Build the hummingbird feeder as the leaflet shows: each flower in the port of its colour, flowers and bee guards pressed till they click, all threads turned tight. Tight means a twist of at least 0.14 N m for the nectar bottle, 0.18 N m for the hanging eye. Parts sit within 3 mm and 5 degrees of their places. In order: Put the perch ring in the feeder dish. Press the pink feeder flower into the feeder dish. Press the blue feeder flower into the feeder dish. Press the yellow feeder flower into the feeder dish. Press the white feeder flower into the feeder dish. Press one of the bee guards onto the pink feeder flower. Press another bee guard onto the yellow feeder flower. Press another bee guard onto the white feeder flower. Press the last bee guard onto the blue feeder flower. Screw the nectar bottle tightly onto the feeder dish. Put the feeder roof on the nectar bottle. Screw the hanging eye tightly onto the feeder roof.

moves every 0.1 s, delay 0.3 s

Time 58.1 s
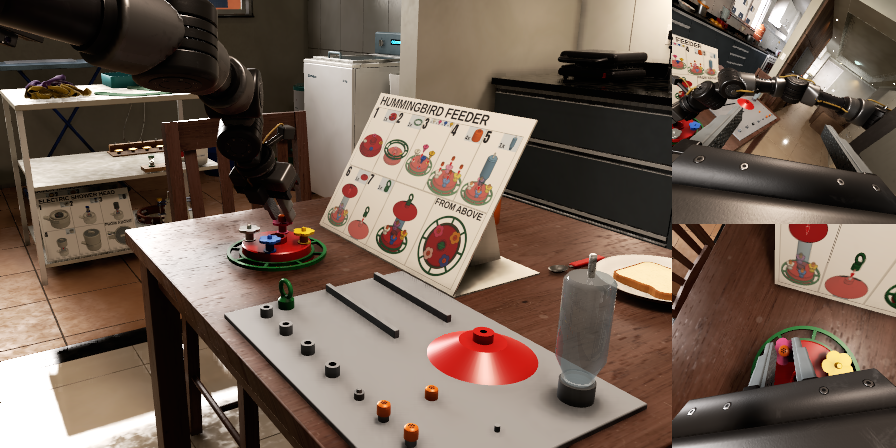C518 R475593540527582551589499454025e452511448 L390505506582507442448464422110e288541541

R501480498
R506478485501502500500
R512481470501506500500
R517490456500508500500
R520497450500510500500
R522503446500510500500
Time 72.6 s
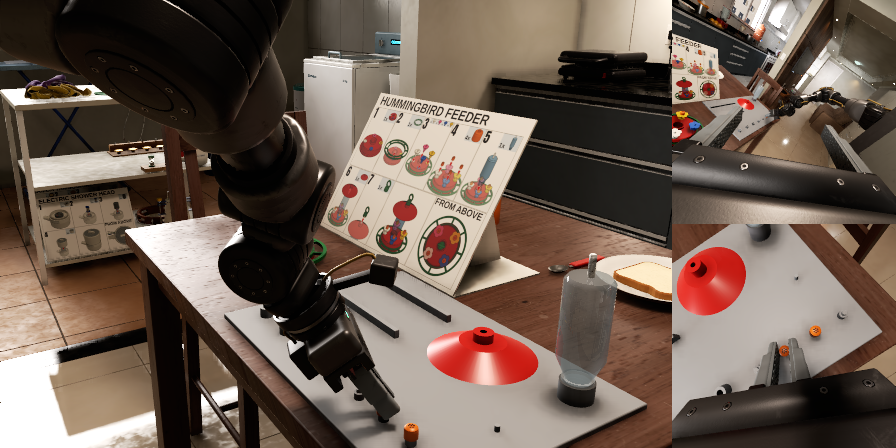C518 R513601399556582509516500401014e478502342 L390505506582507442448464422110e288541542

R500478502500499500500
R497467510500497501500
R493464521500495501500e504486506
R487474538500492500500
R483488551499489500500
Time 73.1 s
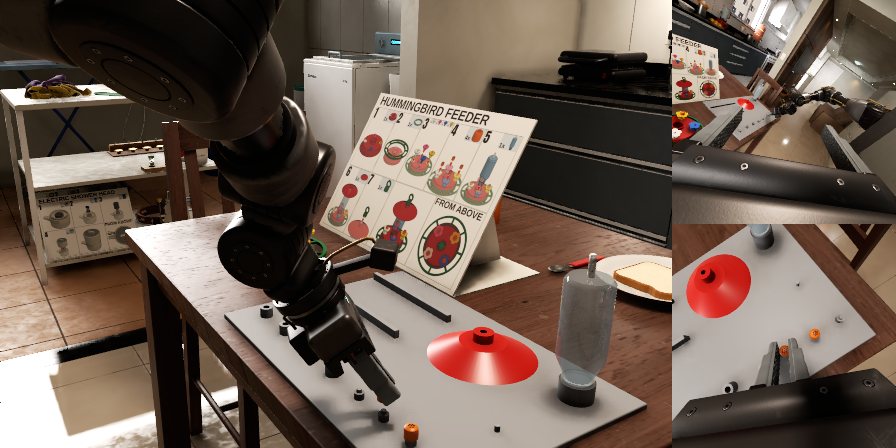C518 R513592402555583511519500402014e478499340 L390505506581507442448464422110e288541542

R480497558499488500500
R480499559500488500500
R477499559500487500500
R476498557500487500500e508506547
R473498556500487500500e506504548
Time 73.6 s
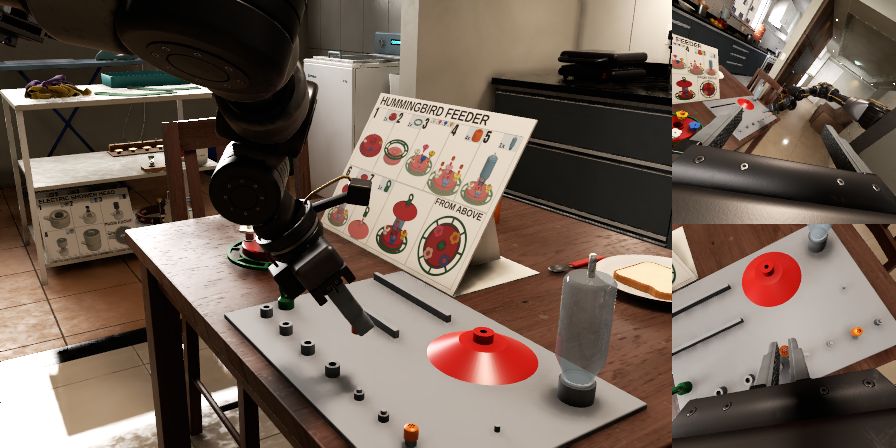C518 R505587425553583519535500406014e483500356 L390505506582507443448464422110e288541542

R471499555500487500500e503505548
R469499555500487500500e502505547
R469499554500487500500
R469498554500487500500
R471498554500487500500
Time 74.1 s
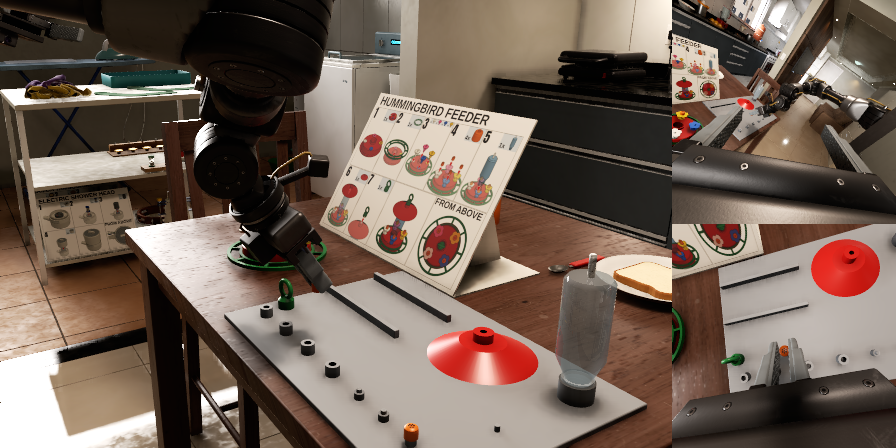C518 R490587455547583531557499418014e486503379 L390505506582507443448464422110e288541542

R473498555501487500500
R474498556501487500500e491500543
R474498555500487501500e489499543
R474497556500487500500
R473498556500487500500
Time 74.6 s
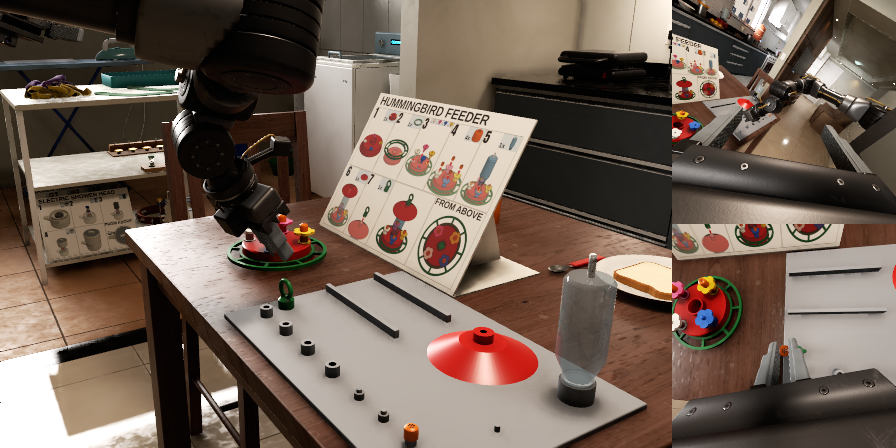C518 R477586479539583540572500430014e482505402 L390505506582507443448464422110e288541542

R473498555501487500500
R474498555501487500500
R475498553501488500500
R479498545500490500500
R484499534500492500500
